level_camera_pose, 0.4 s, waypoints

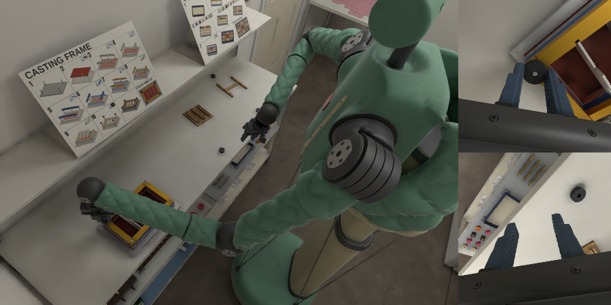R 217 1094 974, -24 96 16, -91 -17 -38, 45. L -350 1128 539, 0 100 0, 100 0 4, 27. Base. Camera 2027, 9 78 62, 99 -12 0
R554773494476596516409483462045 L412782385500600500600500504027 B500500500

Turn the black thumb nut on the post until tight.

R554774494 L412782385500600500564500423024
